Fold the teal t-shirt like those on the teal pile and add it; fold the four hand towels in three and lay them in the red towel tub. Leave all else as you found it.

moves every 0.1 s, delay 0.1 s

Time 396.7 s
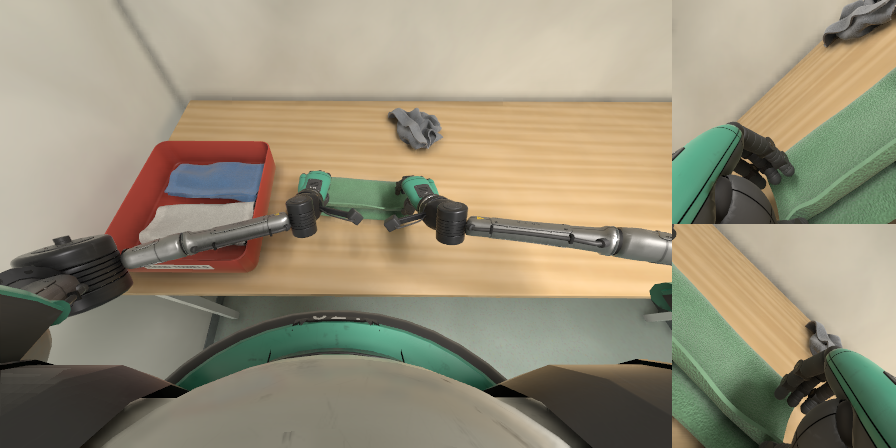C561 R543625342501596528486472595049t515513625i521578626m504578626r487580623l471579610e615550267 L490627345500596529485528405049t515487624i521422626m504424626r486420622l471421610e406576277 E500557

R499494500490499500500t500499500 L501494499490500501500l501495499
R499493500491499500500r500501500 L501493499491500500500
R499493500493500500500 L501493499492501500500
R499493500494500500500 L501493500494501500500
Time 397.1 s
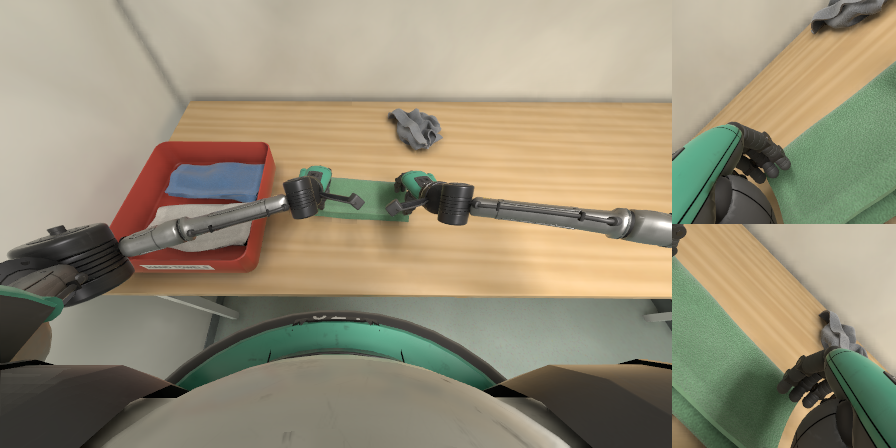C561 R543623341501599516485484598053t515512625i521581626m504581625r488582621l473584610e615548268 L490625345500599517485517403054t515488625i521419626m504419625r488418622l472416609e407575279 E500557

R498493499494500500500 L502493500494500500500
R499493500494500500500 L501494500494500500500
R499493500494500500500 L501493500494500500500
R500493500494500500500 L501493500495500500500
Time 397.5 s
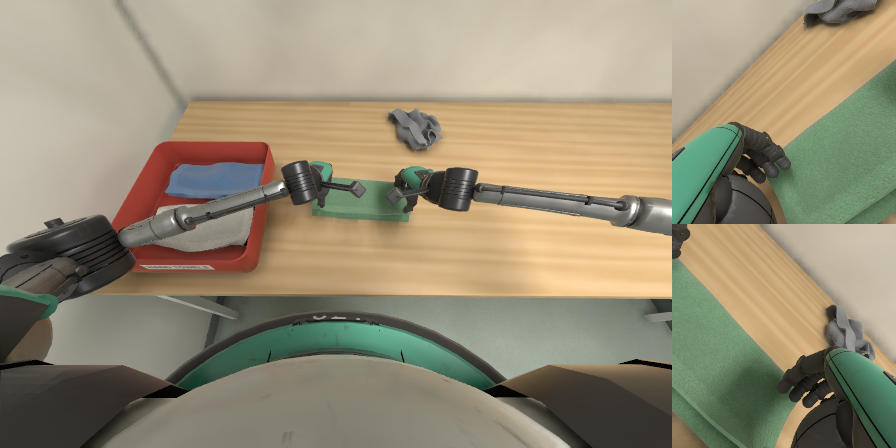C561 R542621341501600508485492599054t515512625i521581626m504581625r488582622l473584610e615546270 L490622344500600508484508402054t515488625i521419626m504419625r488418622l472416609e408573281 E500557

R499494499495500500500 L501493499495501500500
R499494500496499500500 L500495499496501500500
R499496500497499500500 L500496500497500500500
R500497500498500500500
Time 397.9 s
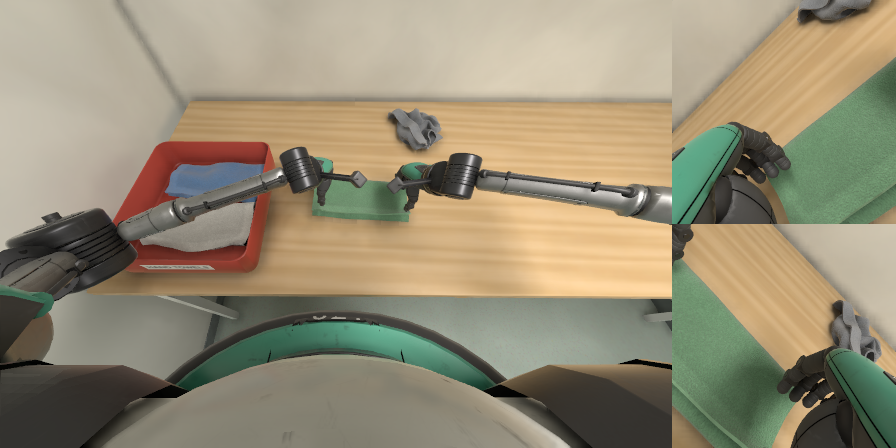C561 R542618340501600501485499599054t515512625i521581626m504581625r488582622l473584610e615544271 L490620344500600502483501401054t515488625i521419626m504419625r488418622l472416609e408572283 E500557

R500499500 L500499500499500500500
hold
hold
R499501498 L500501498
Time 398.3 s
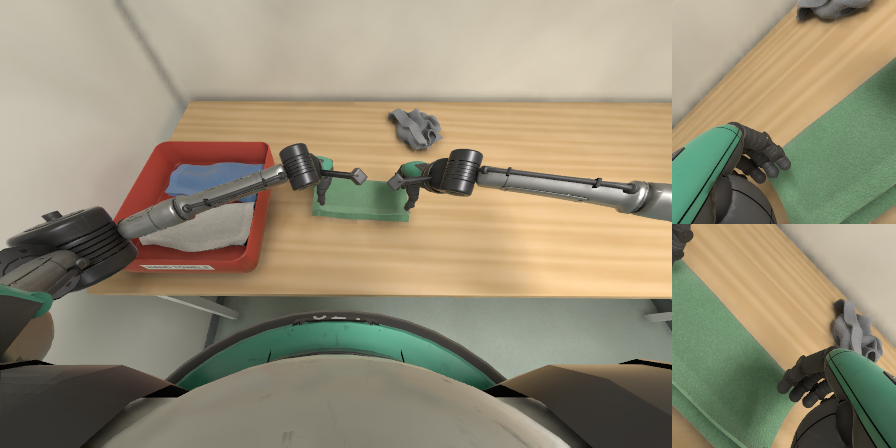C561 R542618340501600500485500599054t515512625i521581626m504581625r488582622l473584610e614543271 L490620344500600500484500401054t515488625i521419626m504419625r488418622l472416609e408571283 E500557

R499502497501499500500 L500502496501500500500
R498505495 L500505493501501500500e496500498
R497507493502498500500 L500509491502502500500e495500497
R496511492502498500500 L500513491502502500500
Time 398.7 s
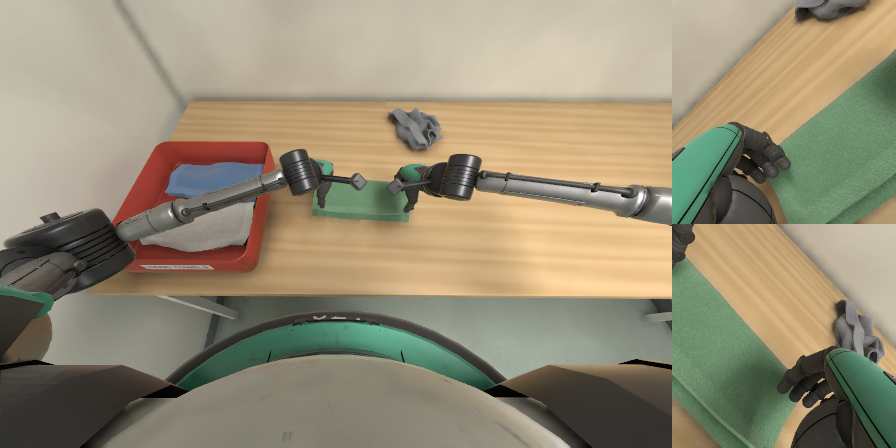C561 R542619339501600501484499599054t515512625i521581626m504581625r488582622l473584610e614544271 L490621342500600501483501401054t515488625i521419626m504419625r488418622l472416609e408572283 E500557

R498514493502498500500 L500515492502502500500
R499517495 L500517495
R500518497 L500518497
R500517499 L500517499
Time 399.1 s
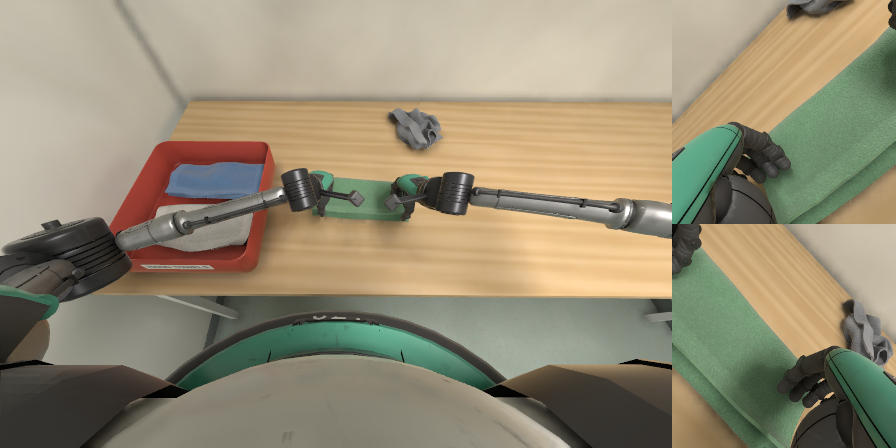C561 R541626336501600503482497598054t515512625i521581626m504581625r488582622l473584610e614546270 L490628339500600504481503402054t515488625i521419626m504419625r488418622l472416609e407573280 E500557

R500515499 L500514500
R500510499 L500510499
R500506499 L500506499
hold
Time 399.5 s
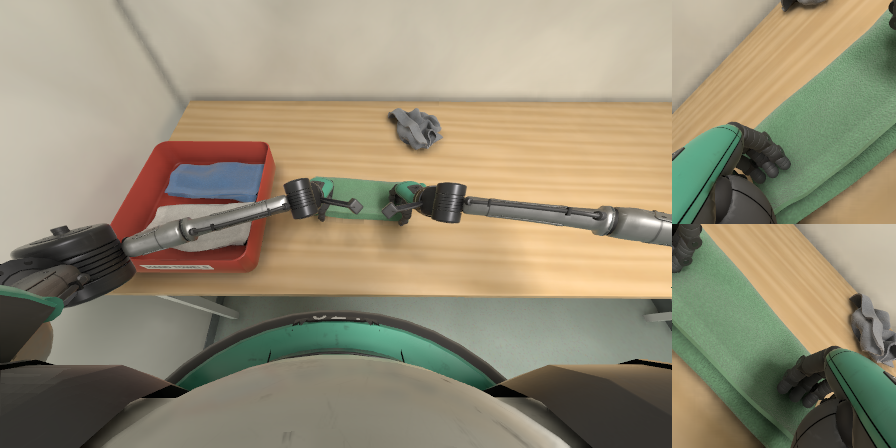C561 R541631336501600503482497598054t515512625i521581626m504581625r488582622l473584610e613549270 L490633339500600504481504402054t515488625i521419626m504419625r488418622l472416609e407575279 E500557

R500501500 L500502500
Li501500500
Lm500500501
hold
R500501501t500505500i500495500m500495500r500495500l500497500 Lt500495500i500505500m500505501r500505500l500505500
R500501502e499497503 L500501501m500505500
R499501503t500505500i500495500m500495500r500495500l500497500 L501502503m500506500r500505500l500505500
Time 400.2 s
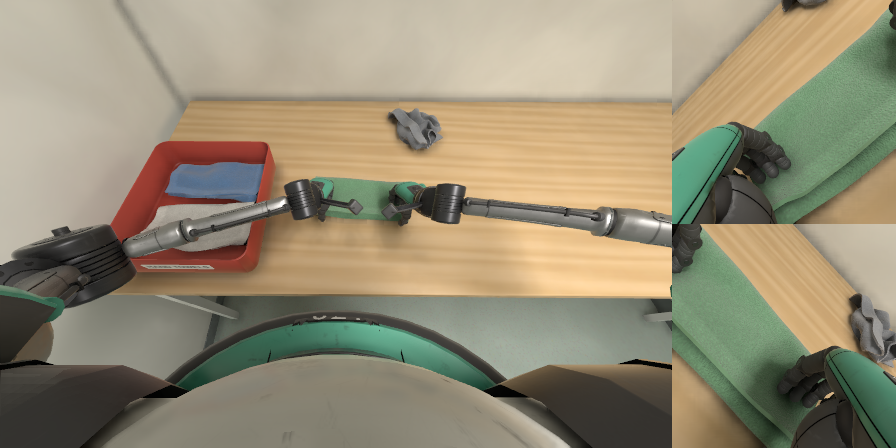C560 R541631337501600503482497598052t515513625i521581626m504580625r488581622l473583610e613549271 L490633339500600504481504402053t515487625i521419626m504419626r488419622l472417609e407575279 E500557

R500501503t500504500i500494500m500495500r500495500l500497500 L501502503t500496500i500505500m500506500r500505500l500505500
R500501503t500504500i500494500m500495500r500495500l500497500 L500502503t500496500i500506500m500505500r500505500l500505500
R500501503t500504500i500494500m500495501r500495500l500497500 L500502503t500496500i500506500m500505500r500505500l500505500
R500501503t500505500i500494500m500495501r500495500l500497500 L500502503t500495500i500506500m500505500r500505500l500505500
